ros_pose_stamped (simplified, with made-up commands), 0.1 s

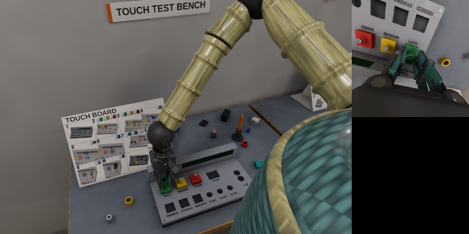R 536 65 99, 1 -1 -100, 16 99 0, 26. Base. Camera 48 269 799, 70 -37 -61, -48 -88 -1
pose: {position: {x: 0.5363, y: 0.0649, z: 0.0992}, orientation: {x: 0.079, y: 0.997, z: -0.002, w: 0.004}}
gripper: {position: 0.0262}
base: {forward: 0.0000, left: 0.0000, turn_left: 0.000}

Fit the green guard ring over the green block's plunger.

pose: {position: {x: 0.5368, y: 0.0638, z: 0.0910}, orientation: {x: 0.079, y: 0.997, z: -0.002, w: 0.004}}
gripper: {position: 0.0001}
